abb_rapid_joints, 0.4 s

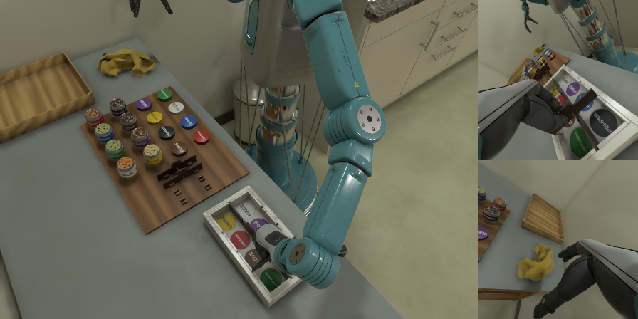R joints 16 21 -12 130 14 -100 23, 429 -228 209, 0 0 -100, 100 0 0, 96, tips 15 -12 123, 21 106 124, 4 106 125. L joints -23 53 42 52 92 -95 -122, 159 628 74, 5 -1 -100, -46 89 -3, 0, tips 15 -39 124, 21 -53 125, 4 -53 125. Torso joints 402. Base. Camera 266 938 841, -7 -61 -79, -99 12 0
T_ROB_R: MoveAbsJ [15.7,21.1,-11.8,130.0,13.8,-100.2,22.5], vmax, fine, tool0;
T_ROB_R: g_MoveTo 96.0;
T_ROB_R: Set_thumb [15.0,-12.0,123.1];
T_ROB_R: Set_index [21.2,105.6,124.3];
T_ROB_R: Set_middle [4.0,106.3,125.3];
T_ROB_L: MoveAbsJ [-23.1,52.8,42.1,52.1,92.5,-95.4,-121.7], vmax, fine, tool0;
T_ROB_L: g_MoveTo 0.0;
T_ROB_L: Set_thumb [15.2,-38.8,123.9];
T_ROB_L: Set_index [20.8,-52.8,125.2];
T_ROB_L: Set_middle [3.8,-52.7,125.2];
Set_torso [401.9];
Set_base [0.0,0.0,0.0];

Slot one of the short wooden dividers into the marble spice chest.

T_ROB_L: MoveAbsJ [-22.2,52.9,41.0,51.2,92.2,-95.5,-121.6], vmax, fine, tool0;
T_ROB_L: Set_thumb [17.1,-52.2,118.7];
T_ROB_L: Set_index [20.1,-43.3,121.4];
T_ROB_L: Set_middle [4.3,-46.8,122.4];
Set_base [-0.2,0.1,0.0];
